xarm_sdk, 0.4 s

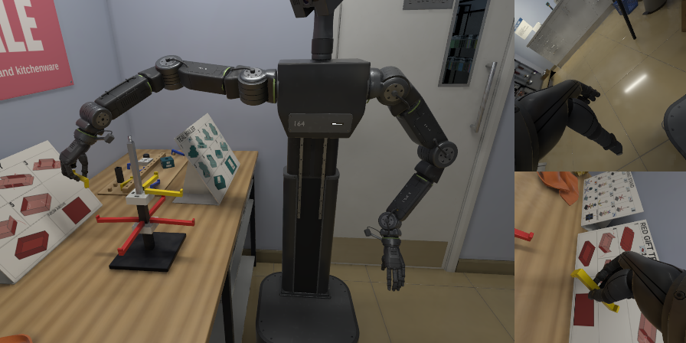R 263 -748 1000, -17 -11 -98, 82 -57 -8, 8, tips 13 25 106, 18 46 105, 2 45 103, -8 34 56, -18 33 50. L 173 268 587, -1 0 -100, -100 0 1, 81, tips 13 10 103, 18 -89 104, 3 -90 105, -11 -90 102, -24 -88 86. Base. Camera 1085 -101 1386, -91 -9 -39, -10 100 -2
right.set_servo_cartesian([262.6, -748.0, 999.6, -175.6, 10.8, 56.0])
right.set_gripper_position(85)
right.move_thumb(13.0, 24.7, 106.3)
right.move_index(17.7, 45.6, 104.6)
right.move_middle(2.5, 45.0, 103.5)
right.move_ring(-8.4, 33.6, 55.9)
right.move_little(-18.2, 32.7, 49.8)
left.set_servo_cartesian([172.7, 268.0, 586.9, 179.7, 0.0, -90.0])
left.set_gripper_position(850)
left.move_thumb(12.6, 10.4, 103.3)
left.move_index(17.7, -89.0, 104.3)
left.move_middle(3.4, -89.5, 105.2)
left.move_ring(-10.6, -90.1, 102.1)
left.move_little(-23.7, -87.9, 85.7)
base.move(0.0, 0.0, 0.0)

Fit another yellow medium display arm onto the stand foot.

right.set_servo_cartesian([256.9, -748.0, 1001.2, -175.8, 10.7, 56.0])
right.set_gripper_position(0)
right.move_thumb(13.6, 31.8, 105.2)
right.move_index(17.3, 40.5, 102.6)
right.move_middle(3.0, 41.4, 101.6)
right.move_ring(-8.3, 33.7, 55.7)
right.move_little(-18.0, 32.7, 49.6)
left.set_servo_cartesian([169.5, 268.0, 587.8, 179.9, 0.0, -90.0])
left.move_thumb(12.6, 10.3, 103.3)
base.move(9.2, 0.3, 0.3)
